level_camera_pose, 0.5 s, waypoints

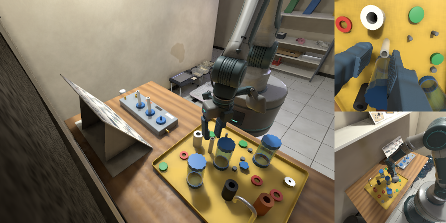R 161 457 417, 0 100 0, 97 0 25, 30. Base. Camera 569, -3 64 77, 100 4 0
R540614354500600500597500525030 B500500500

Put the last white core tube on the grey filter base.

R540627354500600500597500526030
